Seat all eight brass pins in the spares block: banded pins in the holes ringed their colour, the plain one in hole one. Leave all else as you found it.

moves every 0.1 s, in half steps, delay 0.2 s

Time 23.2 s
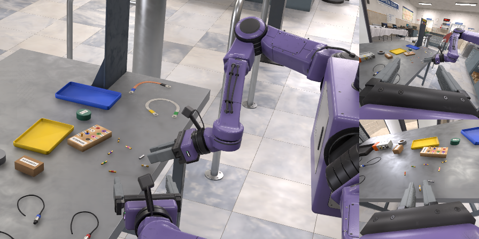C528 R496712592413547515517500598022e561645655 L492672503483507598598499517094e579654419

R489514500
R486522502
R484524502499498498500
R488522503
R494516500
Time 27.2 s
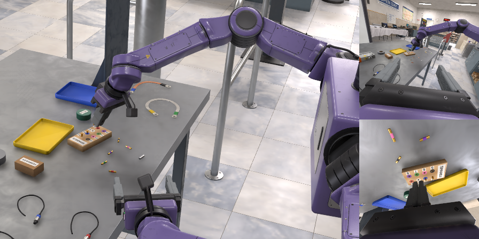C528 R455709626464590523442498419004e552633633 L492672503483507598598499517094e579654418

R500500500
hold
hold
hold
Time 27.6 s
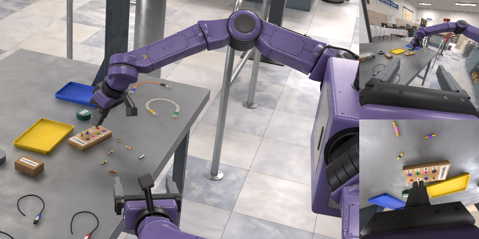C528 R455709626465590524444500417004e551633633 L492672503483507598598499517094e579654419

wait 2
R500506500
R500514500
R500518500
R498518501
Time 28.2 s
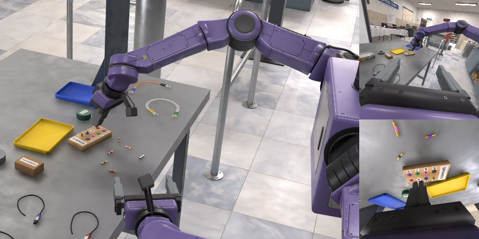C528 R455710626465590524444500417004e551634632 L492672503483507598598499517094e579654419

R500514500
R500512500
R501508502
R501506502
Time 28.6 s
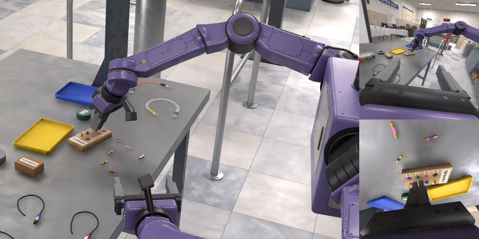C528 R454713626465590524444500417004e551635632 L492672503483507598598499517094e579654419

R500504500
R500506500
hold
R500506500
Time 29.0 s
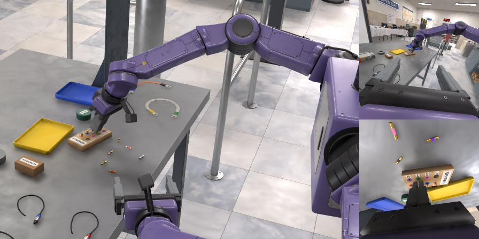C528 R454714627465590524444500417004e551636632 L492672503483507598598499517094e579654419

hold
hold
hold
R498500501
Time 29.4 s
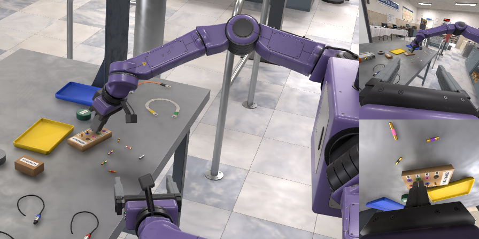C528 R454715627464590524444500417004e550636632 L493672503483507598598499517094e579654419

R498494501
R498492501
R499496498
R500500496
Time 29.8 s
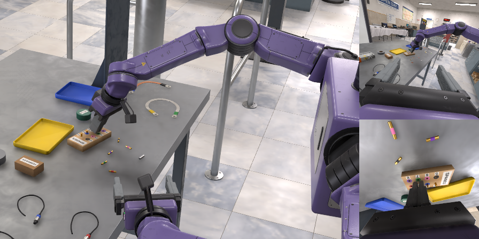C528 R454715627465590524444500417004e550636632 L492672503483507598598499517094e579654419

R503500497
R506500498
R505500502
hold
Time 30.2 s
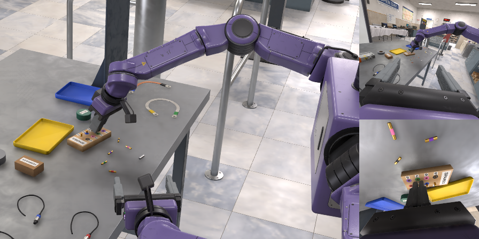C528 R454714626465590524444500417004e551636632 L492672503483507598598499517094e579654419

R502500506
R500500504
R498500505
R496500502
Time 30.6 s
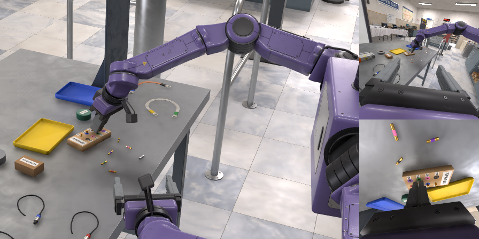C528 R455714627465590524444500417004e551635633 L492672503483507598598499517094e579654419

R496500500
R497504499
R501506497
hold
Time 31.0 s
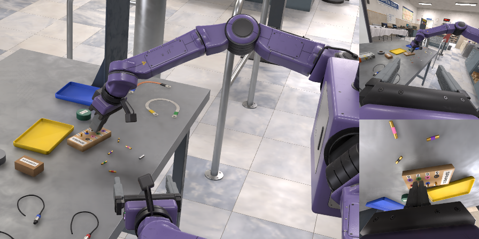C528 R454714627465590524444500417004e550636632 L492672503483507598598499517094e579654419

hold
hold
R498502501
R496500502
R496500500
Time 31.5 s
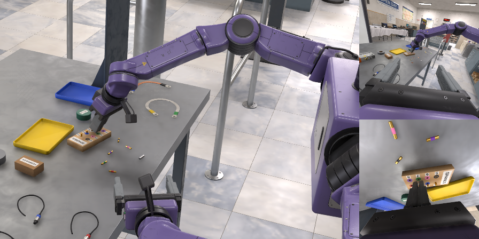C528 R454714627464590524444500417004e550636632 L493672503483507598598499517094e579654419

R498500496
R501500493
R506500493
R507500497
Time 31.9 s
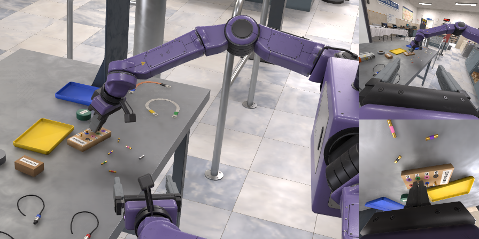C528 R454714626465590524444500417004e550636632 L492672503483507598598499517094e579654419

R508500503
R505500507
R503500507
R499500507
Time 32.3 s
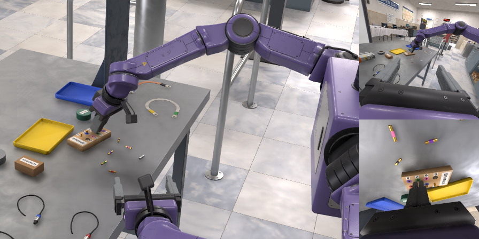C528 R455714626465590524444500417004e551635633 L492672503483507598598499517094e579654419

R496500506
R493500503
R493500499
R497504497
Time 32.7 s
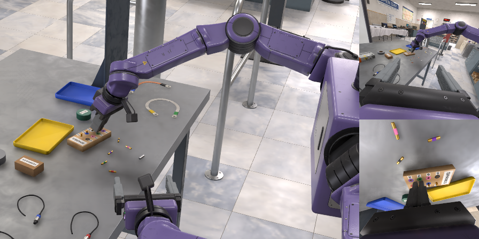C528 R455714627465590524444500417004e551636633 L492672503483507598598499517094e579654419

R502506495
R505506496
hold
R502506499
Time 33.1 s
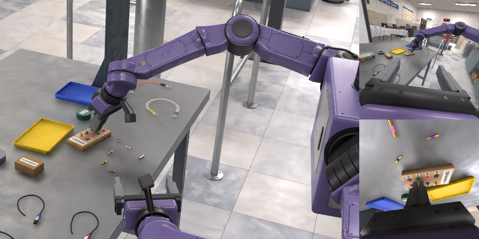C528 R454714627464590524444500417004e550636632 L493672503483507598598499517094e579654419

hold
hold
R500500500
R500496500
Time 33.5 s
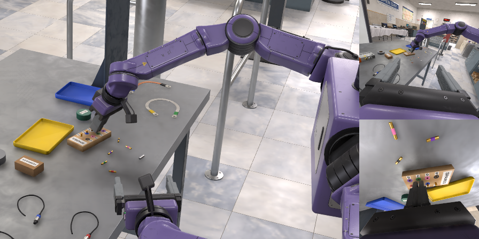C528 R454714627464590524444500417003e551636632 L493672503483507598598499517094e579654419

R500490500496500495500
R500486500494500492500
R502488499494500492500
R501494497495500493500
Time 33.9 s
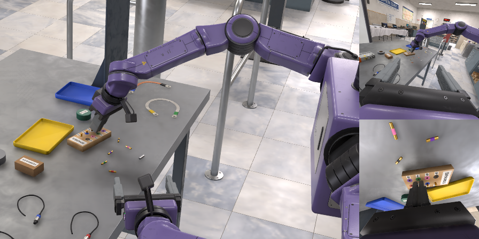C528 R454713627466591523444500417004e550636632 L492672503483507598598499517094e579654418

hold
hold
R500500500
hold
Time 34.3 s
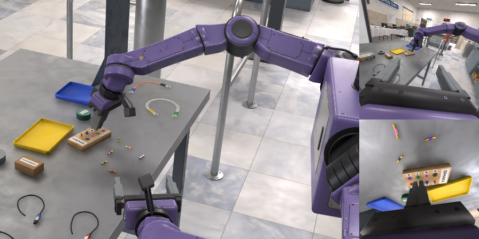C528 R454712626469593521444500417004e550637631 L492672503483507598598499517094e579654418

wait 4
R500502500
R500506500
R500510500
R500508500
R500506500
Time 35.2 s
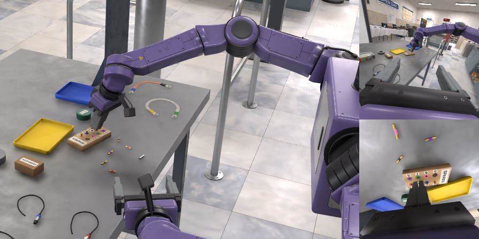C528 R454713626470593520444500417004e550637631 L492672503483507598598499517094e579654419

R501504502
R501506502
hold
R500506500
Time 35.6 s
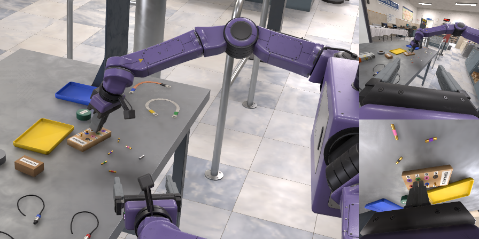C528 R454714626469593520444500417004e550638631 L492672503483507598598499517094e579654419

hold
hold
hold
R500500500499500498510
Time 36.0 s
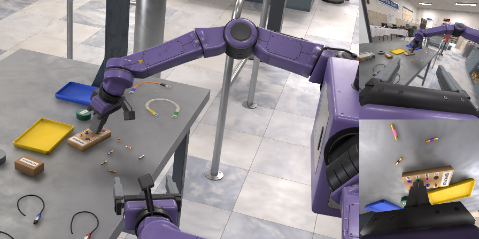C528 R454715626469593520444500417004e550639631 L492672503483507598598499517094e579654419

hold
hold
hold
hold
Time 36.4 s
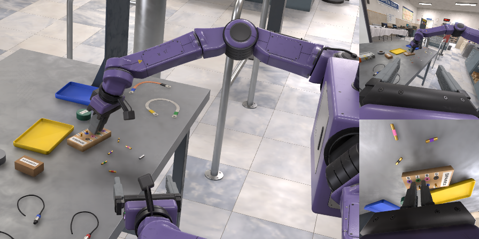C528 R454715626470593520444500417014e550639631 L492672503483507598598499517094e579654419

R500492500
R502484499
R502472495498506505500
R506466489495516509508
R508468473487536521500
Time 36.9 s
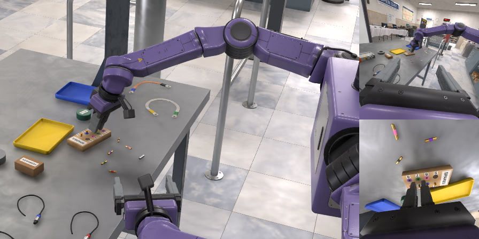C528 R454714626470593520444500417014e550638631 L492672503483507598598499517094e579654419

R515478457475556530500
R518488443465576541500
R521492435456586546500
R522496433451588549500
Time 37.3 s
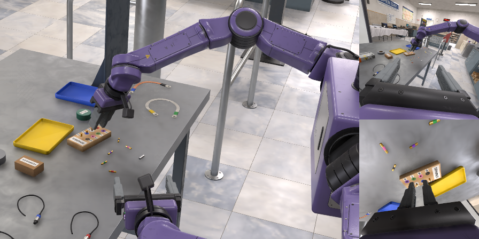C528 R457708619460590519423478440022e553630635 L492672503483507598598499517094e579654419

R523496434445588549500
R523494436438586549500
R525492435433586552500
R526492437428584551500
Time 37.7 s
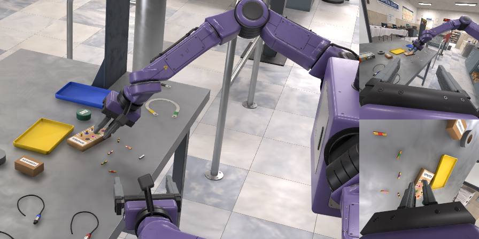C528 R461707607443580518418442501022e556624636 L492672503483507598598499517094e579654419

R527492439424580551500
R528498443419576549500
R531504444417572550500
R532516448416566548500
